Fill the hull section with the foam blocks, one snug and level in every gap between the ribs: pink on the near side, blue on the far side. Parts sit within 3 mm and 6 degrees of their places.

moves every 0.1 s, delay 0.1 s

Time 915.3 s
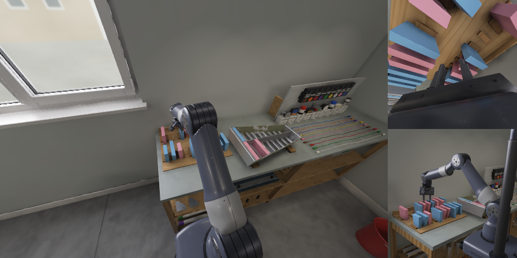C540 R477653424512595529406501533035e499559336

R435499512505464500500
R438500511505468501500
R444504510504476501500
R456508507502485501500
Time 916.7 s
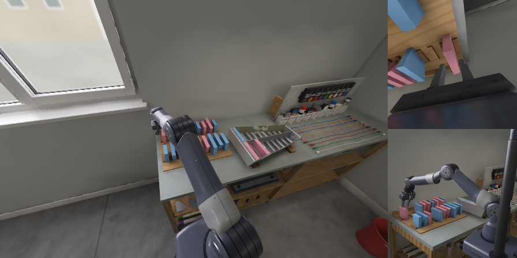C540 R438659432490592537403500474035e484575340

hold
hold
hold
R502504498
R502510498500500500497
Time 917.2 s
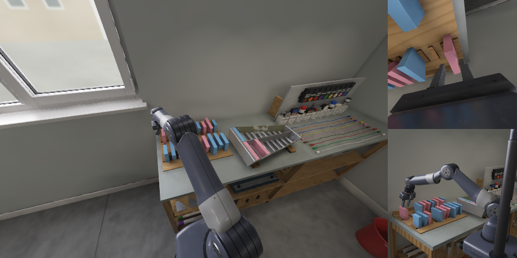C540 R438659432490592537403500474035e484575340

R502516498
R502518498
R502516498499500500497
R501510499
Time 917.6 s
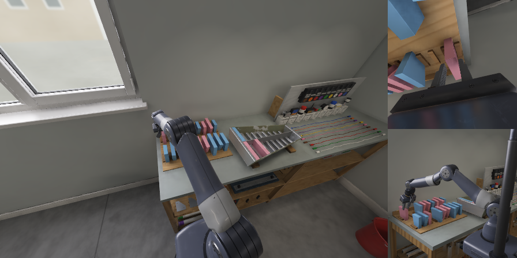C540 R439665431490592537403500474032e483577341

R501505500500500500497
hold
R501499499500500500497
hold
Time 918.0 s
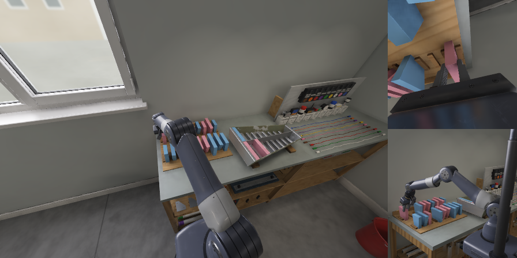C540 R439668431491593537403500474026e483579342

R501497499500500500497
R501495499
R501488499500500500497
R501480499
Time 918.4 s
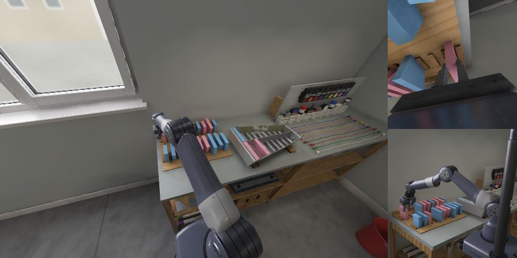C540 R439668431491593536403500474022e483578342

R501465500501500500497
R502453499
R505444498
R512443497499502500497
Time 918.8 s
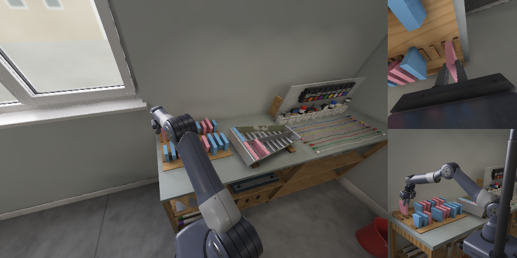C540 R439654431491592537403501474019e485572339

R531455493499511500500
R551471489500522500500
R562487487500533500500
R566496487500542500500
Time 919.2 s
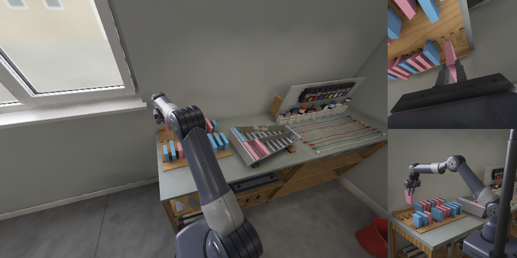C540 R448635429495593537401501486018e492560333

R566500486500545500500
R567500484500547500500
R566500484500546499500
R567500483500547499500
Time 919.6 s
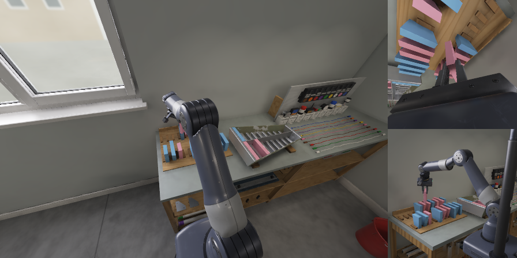C540 R480633422520593532415500553018e499552329

R566500482499547500500
R565500482499547500500
R564500482500547499500
R563500482500546499500
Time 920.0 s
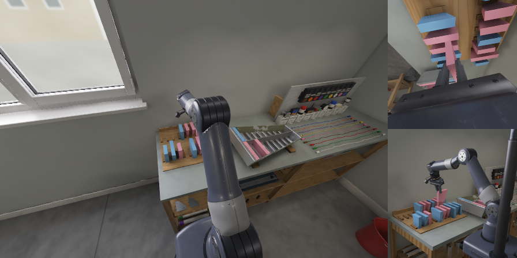C540 R508633415536593511470500595018e508551330

R562500482499546500500
R561500482499546500500
R560500482500546500500
R558500483500545500500
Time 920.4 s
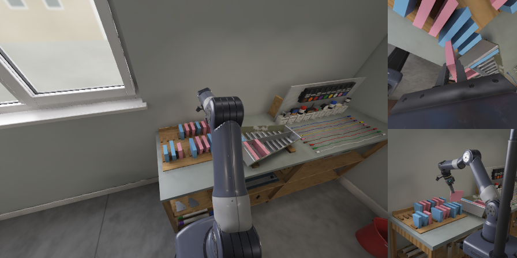C540 R535633407535593485539501592018e520553335

R559499483500546499500
R558499484500544499500
R552499486500533500500
R546499488500522500500
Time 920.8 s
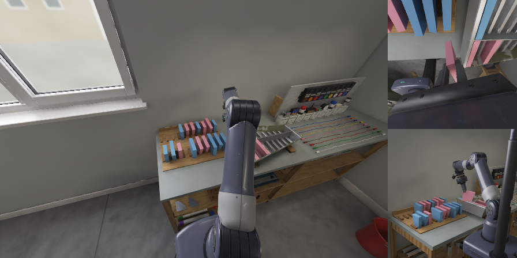C540 R557633401520593468584500554018e535558338

R533499491500511500500
R520500494500504500500
R509499497
hold
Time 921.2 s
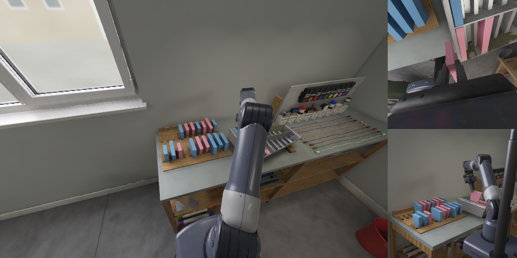C540 R575634396509593464596501527018e544561338

hold
hold
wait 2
R498500499
hold
